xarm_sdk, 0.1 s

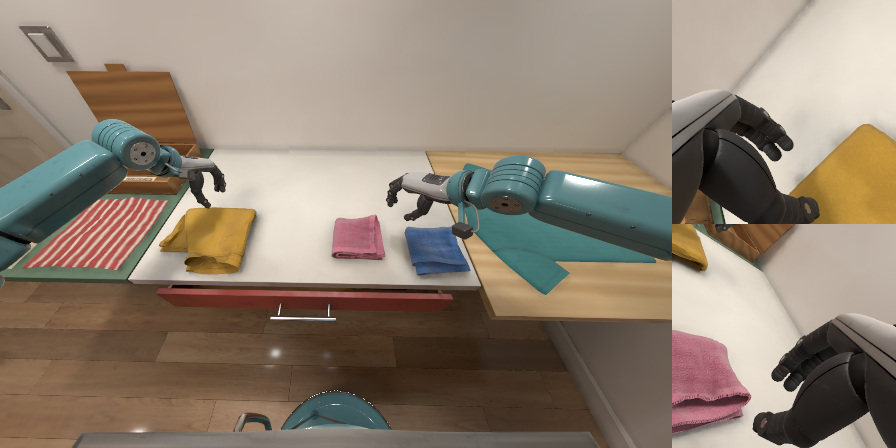R 538 -153 244, 22 18 -96, 70 65 28, 34, tips 15 22 125, 21 71 126, 4 72 125. L 614 326 216, -5 0 -100, -99 16 5, 50, tips 15 -14 124, 22 -79 125, 4 -80 125. Base. Head 0 50. Camera 171 0 625, 64 0 -77, 0 -100 0
right.set_servo_cartesian([538.2, -152.8, 243.6, 163.8, 0.9, 132.6])
right.set_gripper_position(301)
right.move_thumb(15.2, 22.4, 124.6)
right.move_index(21.2, 71.0, 125.6)
right.move_middle(4.2, 71.6, 125.4)
left.set_servo_cartesian([613.8, 326.1, 216.4, 177.0, -0.5, -99.1])
left.set_gripper_position(445)
left.move_thumb(15.0, -14.3, 124.2)
left.move_index(21.5, -79.4, 125.3)
left.move_middle(4.3, -79.7, 125.2)
base.move(0.0, 0.0, 0.0)
head.move(-0.1, 50.0)

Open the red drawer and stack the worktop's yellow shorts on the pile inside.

right.set_servo_cartesian([537.5, -154.1, 243.4, 159.2, 2.0, 124.0])
right.set_gripper_position(304)
right.move_thumb(15.3, 21.6, 124.6)
right.move_index(21.2, 71.0, 125.7)
right.move_middle(4.2, 72.0, 125.9)
left.set_servo_cartesian([620.5, 329.5, 204.3, 176.5, -0.2, -97.0])
left.set_gripper_position(473)
left.move_thumb(15.1, -13.1, 124.2)
left.move_index(21.5, -80.7, 125.3)
left.move_middle(4.3, -80.4, 125.2)
base.move(0.1, -0.2, 0.0)
